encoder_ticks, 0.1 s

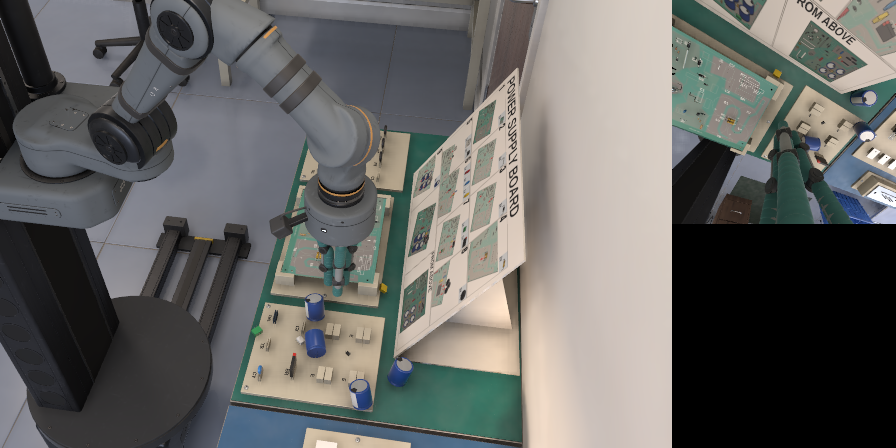R joints 14 5 26 102 -17 62 -108, 549 -153 876, -3 0 -100, 95 -31 -2, 13. Torso joints 669. Base. Camera 655 -861 1775, -10 67 -73, 99 15 0
2202,2109,2348,3208,1853,2754,824,13,669,0,0,2048

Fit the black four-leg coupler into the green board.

2201,2128,2360,3189,1854,2756,899,13,669,0,0,2048
